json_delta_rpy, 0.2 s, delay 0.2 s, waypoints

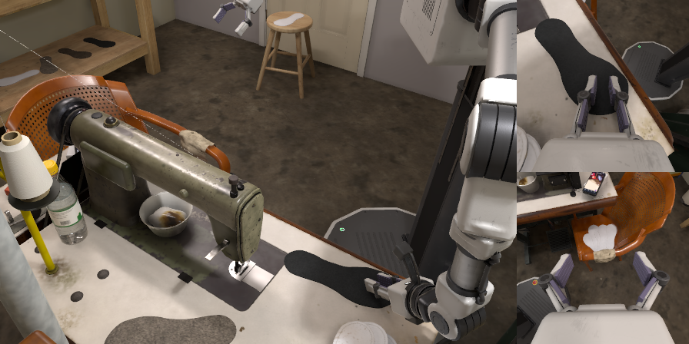R 600 -308 1002, 62 46 -63, 64 -77 6, 96. L 270 474 781, 31 -72 -62, -92 -40 0, 21. Camera 538 1035 1562, -2 -76 -65, -100 2 1

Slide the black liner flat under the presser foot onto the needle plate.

{"right": {"position": {"x": 0.3, "y": 1.0, "z": 0.3}}, "left": {"position": {"x": 81.7, "y": -39.9, "z": -3.6}, "rotation": {"roll": 1.4, "pitch": 0.3, "yaw": 23.9}}}
